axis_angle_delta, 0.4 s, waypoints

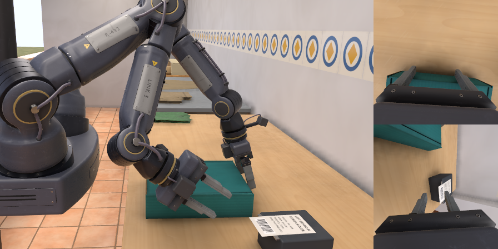R 447 -252 112, 83 2 -56, 56 1 83, 44. L 594 17 55, 31 -1 -95, -2 -100 0, 100. Base. Camera 274 -937 458, 14 96 -25, 99 -14 3

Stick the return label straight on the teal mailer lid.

right position: 4.0 -4.0 -2.0; rotation: 0.02 -1.00 0.05 12.5; gripper: 3.8
left position: 0.0 0.0 0.0
base: 0.0 0.0 0.0
